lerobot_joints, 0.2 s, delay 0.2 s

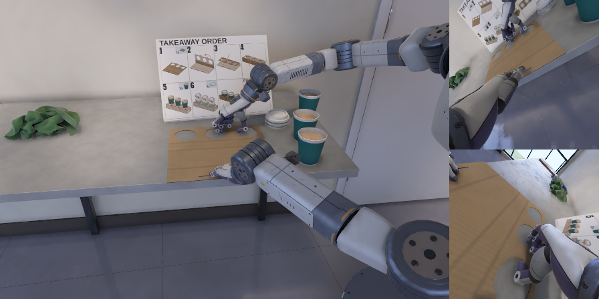R joints 50 65 -60 92 59 -48 24, 602 -388 756, 2 0 -100, 99 11 2, 28, tips 16 17 106, 16 77 107, 6 44 74, -10 40 66, -21 39 59. L joints 60 14 -68 73 74 -57 -26, 591 -65 744, 2 -4 -100, -28 96 -5, 30, tips 56 -104 75, 26 -142 99, 4 -154 101, -18 -143 99, -39 -121 88. Torso joints 585. Base. Camera 640 563 1279, -2 -85 -52, -100 2 0
{"right_j1.pos": 49.7, "right_j2.pos": 64.8, "right_j3.pos": -59.8, "right_j4.pos": 92.2, "right_j5.pos": 59.0, "right_j6.pos": -47.6, "right_j7.pos": 24.0, "right_grip.pos": 30, "right_thumb_x.pos": 15.8, "right_thumb_y.pos": 17.1, "right_thumb_z.pos": 106.5, "right_index_x.pos": 16.1, "right_index_y.pos": 77.4, "right_index_z.pos": 107.2, "right_middle_x.pos": 5.9, "right_middle_y.pos": 43.7, "right_middle_z.pos": 73.9, "right_ring_x.pos": -9.5, "right_ring_y.pos": 40.2, "right_ring_z.pos": 65.9, "right_little_x.pos": -21.4, "right_little_y.pos": 38.8, "right_little_z.pos": 59.3, "left_j1.pos": 60.0, "left_j2.pos": 14.0, "left_j3.pos": -68.1, "left_j4.pos": 72.8, "left_j5.pos": 74.1, "left_j6.pos": -56.7, "left_j7.pos": -26.3, "left_grip.pos": 31, "left_thumb_x.pos": 56.0, "left_thumb_y.pos": -103.6, "left_thumb_z.pos": 74.7, "left_index_x.pos": 26.3, "left_index_y.pos": -142.3, "left_index_z.pos": 98.7, "left_middle_x.pos": 3.8, "left_middle_y.pos": -154.0, "left_middle_z.pos": 101.3, "left_ring_x.pos": -18.1, "left_ring_y.pos": -143.4, "left_ring_z.pos": 98.9, "left_little_x.pos": -39.3, "left_little_y.pos": -120.8, "left_little_z.pos": 88.0, "t1.pos": 585.0, "forward.pos": 0.0, "left.pos": 0.0, "turn_left.pos": 0.0}

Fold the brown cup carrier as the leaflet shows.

{"right_j1.pos": 49.7, "right_j2.pos": 64.4, "right_j3.pos": -60.0, "right_j4.pos": 91.4, "right_j5.pos": 59.1, "right_j6.pos": -47.4, "right_j7.pos": 23.6, "right_grip.pos": 19, "right_thumb_x.pos": 16.8, "right_thumb_y.pos": 25.6, "right_thumb_z.pos": 106.4, "right_index_x.pos": 17.1, "right_index_y.pos": 68.4, "right_index_z.pos": 107.7, "right_middle_x.pos": 5.9, "right_middle_y.pos": 43.6, "right_middle_z.pos": 74.6, "right_ring_x.pos": -9.5, "right_ring_y.pos": 40.2, "right_ring_z.pos": 65.9, "right_little_x.pos": -21.2, "right_little_y.pos": 38.8, "right_little_z.pos": 59.1, "left_j1.pos": 60.5, "left_j2.pos": 13.2, "left_j3.pos": -69.0, "left_j4.pos": 71.0, "left_j5.pos": 73.8, "left_j6.pos": -58.4, "left_j7.pos": -26.0, "left_grip.pos": 15, "left_thumb_x.pos": 55.2, "left_thumb_y.pos": -103.7, "left_thumb_z.pos": 74.7, "left_index_x.pos": 27.6, "left_index_y.pos": -145.8, "left_index_z.pos": 92.2, "left_middle_x.pos": 3.9, "left_middle_y.pos": -136.9, "left_middle_z.pos": 116.7, "left_ring_x.pos": -17.6, "left_ring_y.pos": -144.5, "left_ring_z.pos": 97.8, "left_little_x.pos": -40.0, "left_little_y.pos": -122.8, "left_little_z.pos": 85.3, "t1.pos": 584.3, "forward.pos": 0.0, "left.pos": 0.2, "turn_left.pos": 0.0}
